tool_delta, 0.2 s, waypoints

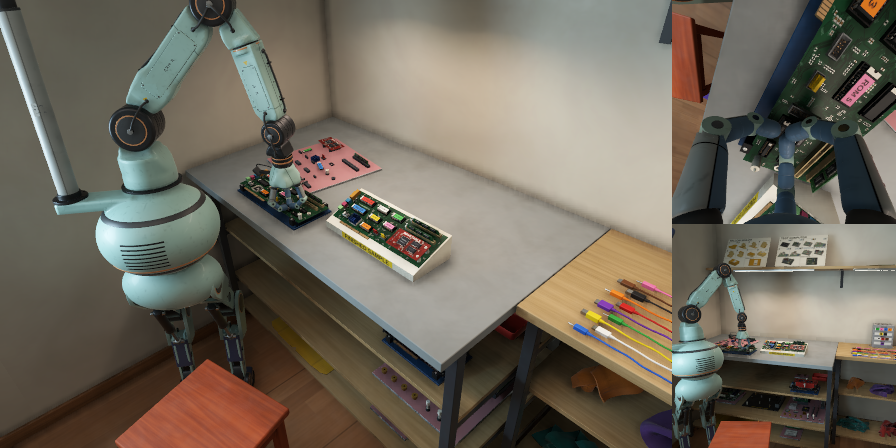R -190 776 1260, 0 100 -1, 78 0 63, 5, tips 0 -13 130, 5 7 131, -7 7 131. Base. Camera 805, -3 55 83, 100 6 0

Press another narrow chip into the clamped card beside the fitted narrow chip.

R500501500500501501496t500501500i499500500m501500500 B500500500
